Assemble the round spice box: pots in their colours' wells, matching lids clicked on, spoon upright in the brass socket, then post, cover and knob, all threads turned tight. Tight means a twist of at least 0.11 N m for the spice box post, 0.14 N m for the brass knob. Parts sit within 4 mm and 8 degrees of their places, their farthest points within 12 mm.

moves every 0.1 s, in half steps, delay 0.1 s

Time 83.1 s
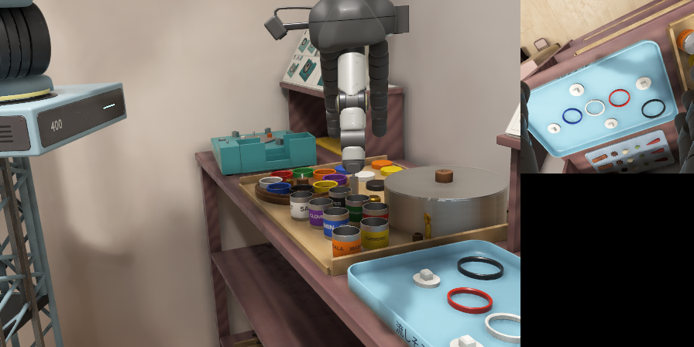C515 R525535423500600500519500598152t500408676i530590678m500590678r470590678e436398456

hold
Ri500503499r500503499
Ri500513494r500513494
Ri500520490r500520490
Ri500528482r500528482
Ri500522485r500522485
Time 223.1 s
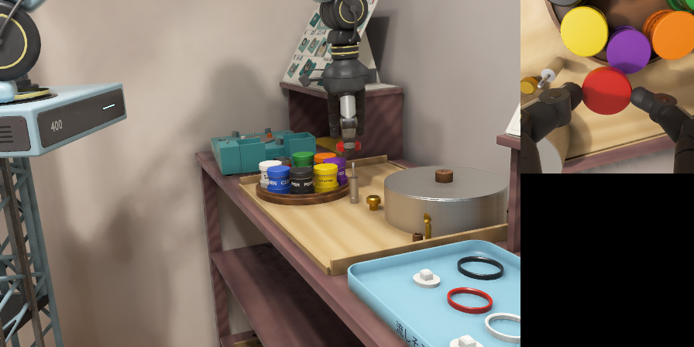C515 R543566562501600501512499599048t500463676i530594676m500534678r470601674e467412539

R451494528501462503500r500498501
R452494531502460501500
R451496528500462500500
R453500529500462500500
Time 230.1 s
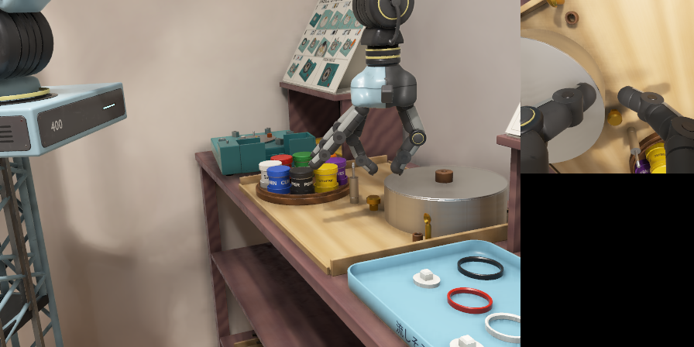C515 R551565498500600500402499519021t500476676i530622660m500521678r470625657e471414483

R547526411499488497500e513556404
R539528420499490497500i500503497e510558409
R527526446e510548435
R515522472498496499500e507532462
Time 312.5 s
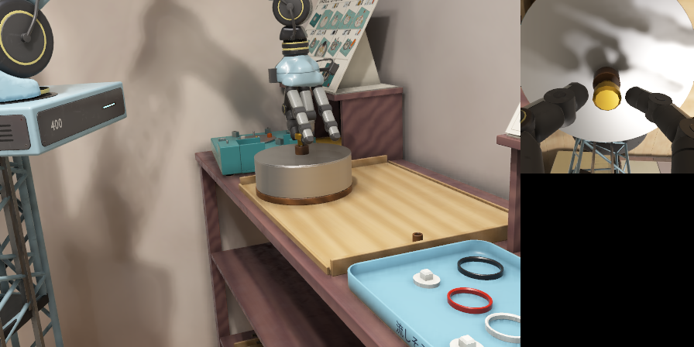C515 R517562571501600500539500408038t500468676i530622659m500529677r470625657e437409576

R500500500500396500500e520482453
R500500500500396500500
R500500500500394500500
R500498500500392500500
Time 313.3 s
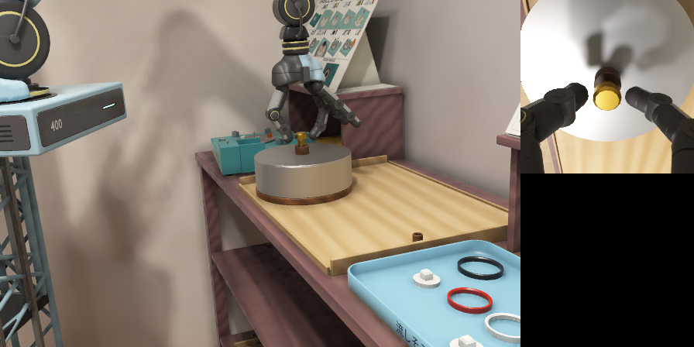C515 R517562571501600500594499535038t500468676i530622659m500529677r470625657e446402556

R500500500500390500500
R499500502500390500500e522496455
R498500499501390503500
R498500499499390502500
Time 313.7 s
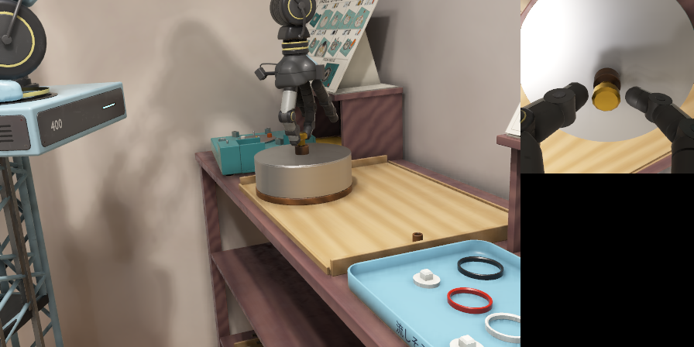C515 R517562571501600500541500591038t500468676i530622659m500529677r470625657e450401546

R500500500500390500500
R499500502500390500500e521500456
R498500499500390500500
R498500499500390500500
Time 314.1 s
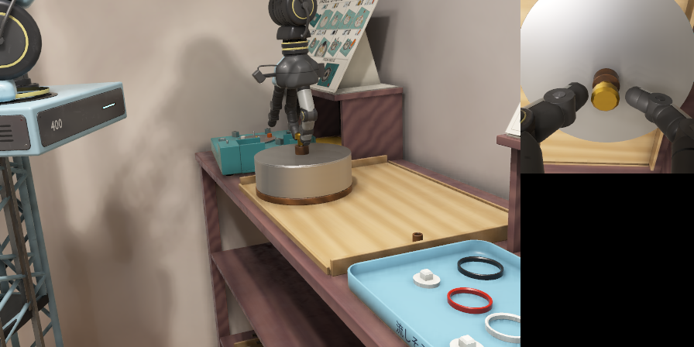C515 R517562571501600500464501593038t500468676i530622659m500529677r470625657e455401537

R499500497500390500500e521506452
R499498497500388500500
R498500499499388502500
R498500499499390502500e523510453
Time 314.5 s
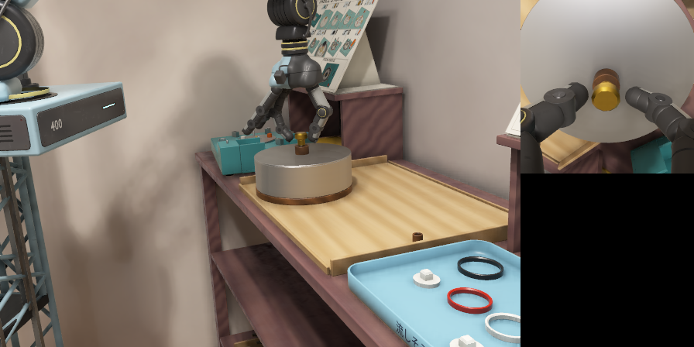C515 R516562571501600500408501539038t500468676i530622659m500529677r470625657e459402527

R500500500502390501500
R500500500502398501500t500503500i500502498m500498500
R501500498500414500500t500506500m500494500
R500500500500442500500t500510500m500491500
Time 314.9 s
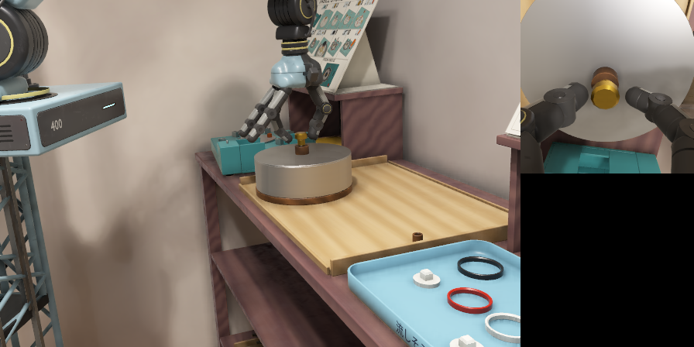C515 R516562571501600500407501464037t500468676i530622659m500529677r470625657e464404517

R497500501500474500500t500501500m500499500
Rt500505499i500501499m500493498r500498502
R498500499t500509496i500498502m500487495r500494505
Rt500514495i500494505m500481493r500492507
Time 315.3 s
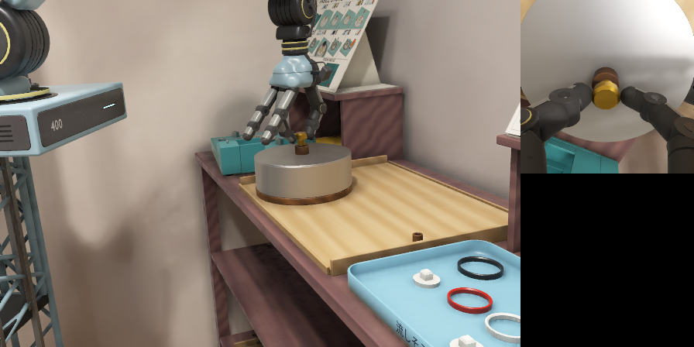C515 R516562571501600500420501440028t500473676i530621660m500524678r470625657e466405513

R500500500500514500500i500492506r500492506
R500500500500540500500t500514496i500491506m500482494r500492506
R500500500500570500500i500493505r500492506
R500500500500594500500i500492505r500492505
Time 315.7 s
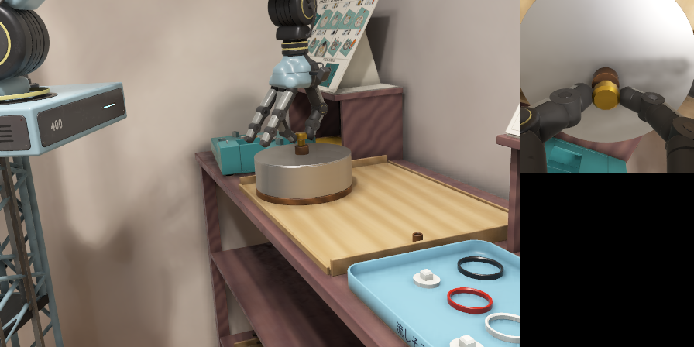C515 R516562571501600500413501451023t500474675i530613667m500521676r470615665e465405515

R500500500500606500500i500492505r500492505
R500500500500610500500r500493504
R498500499500610500500i500494503r500492504
R498500499500610500500i500495502r500493504
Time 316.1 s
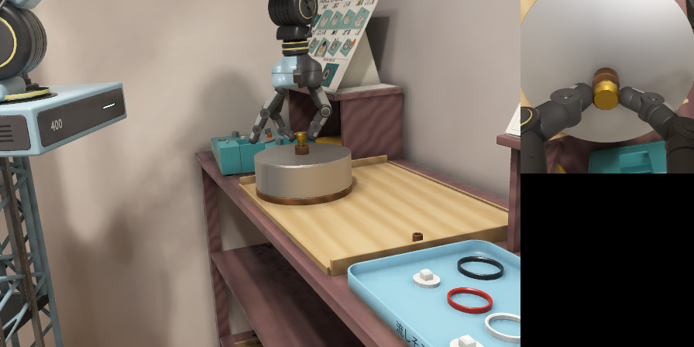C515 R516562571500600500402500520023t500474675i530604672m500521677r470606671e461403523

R498500499500610500500i500496502r500493503
R498500499500612500500i500495502r500494503
R498500499500612500500e475494555
R498500499500610500500
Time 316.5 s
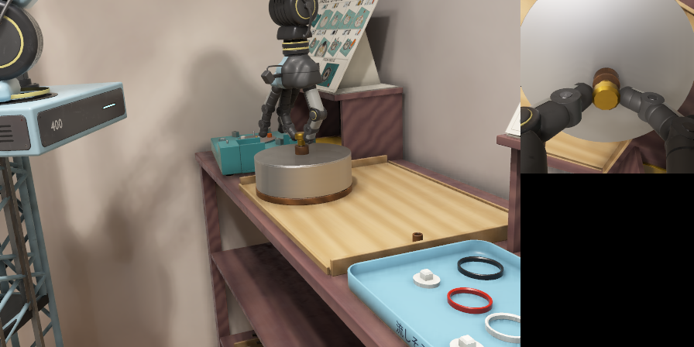C515 R517562571501600501437500578023t500474675i530600674m500521677r470599675e457401532

R498500499500610500500i500497501m500482493r500498501
R498500499500610500500
R498500499500610500500
R497500501500610500500
